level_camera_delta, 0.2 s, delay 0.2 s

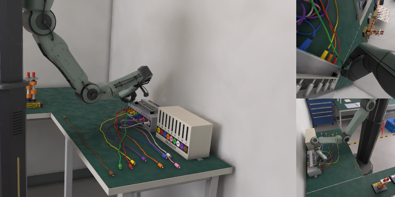R -67 560 2046, 17 65 74, -97 26 -1, 0, tips 19 43 148, 21 70 150, 8 54 77, -13 51 69. Base. Camera 663, 2 26 97, 100 -8 0

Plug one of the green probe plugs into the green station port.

R503508500500500500500t500503499i500496499m500499504r500499503 B500500500
